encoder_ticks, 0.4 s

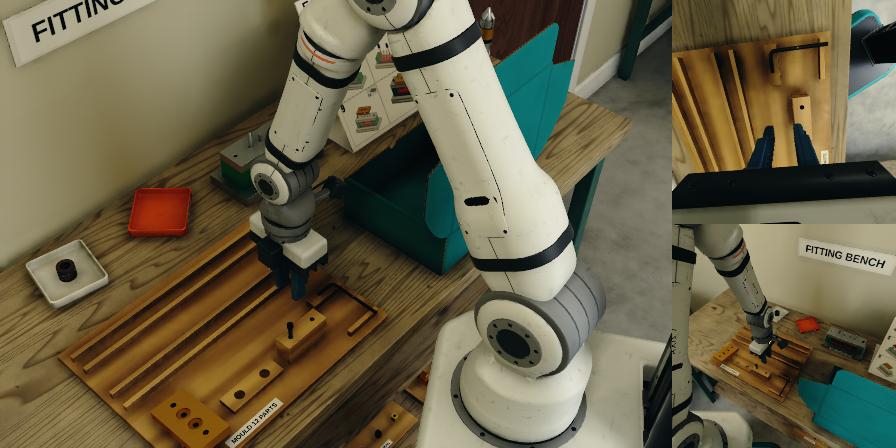R joints 24 26 135 -1 19 98, 396 -153 965, 1 -1 -100, -86 51 -1, 24. Torso joints 611. Base. Camera 137 646 1913, 17 -69 -70, -97 -23 0
2324,2341,3582,2032,2261,3160,24,611,0,0,2048

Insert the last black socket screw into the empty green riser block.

2260,2328,3631,2046,2229,3201,24,610,0,0,2048
